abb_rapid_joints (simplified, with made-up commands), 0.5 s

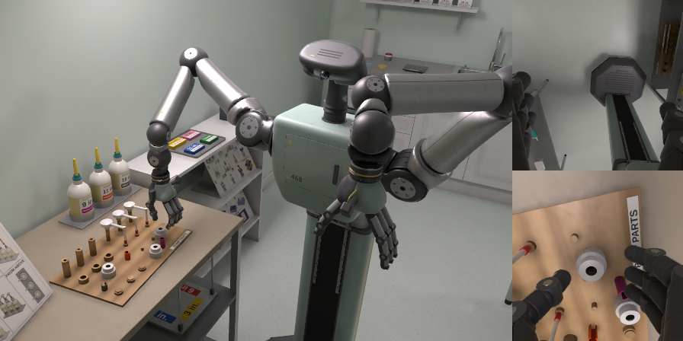R joints 28 122 -66 133 -46 3 11, 218 -508 79, 1 3 -100, -11 99 3, 55, tips 0 -37 145, 23 35 147, 0 35 146, -23 36 147. L joints 163 34 -133 113 -77 54 -118, 425 233 420, 0 0 -100, 0 -100 0, 126, tips 0 76 145, 23 -74 147, 0 -74 147, -23 -74 147. Torso joints 715. Base. Camera 1174 481 940, -75 -49 -44, -56 82 5
T_ROB_R: MoveAbsJ [27.9,122.4,-65.5,132.7,-46.3,2.8,11.5], v10, fine, tool0;
T_ROB_R: g_MoveTo 55.1;
T_ROB_R: Set_thumb [0.0,-37.3,145.2];
T_ROB_R: Set_index [23.0,35.5,146.6];
T_ROB_R: Set_middle [0.0,35.5,146.4];
T_ROB_R: Set_ring [-23.0,35.5,146.6];
T_ROB_L: MoveAbsJ [163.1,34.3,-133.2,112.9,-77.5,53.5,-118.5], v10, fine, tool0;
T_ROB_L: g_MoveTo 126.1;
T_ROB_L: Set_thumb [0.0,75.7,144.9];
T_ROB_L: Set_index [23.0,-74.0,146.6];
T_ROB_L: Set_middle [0.0,-74.0,146.6];
T_ROB_L: Set_ring [-23.0,-74.0,146.5];
Set_torso [715.4];
Set_base [0.0,0.0,0.0];

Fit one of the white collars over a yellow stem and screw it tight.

T_ROB_R: MoveAbsJ [26.0,120.8,-62.8,130.3,-47.5,3.5,-1.1], v30, fine, tool0;
T_ROB_R: g_MoveTo 55.8;
T_ROB_R: Set_thumb [0.0,-37.1,145.3];
T_ROB_R: Set_index [23.0,36.4,146.6];
T_ROB_R: Set_middle [0.0,35.8,146.5];
T_ROB_R: Set_ring [-23.0,35.8,146.6];
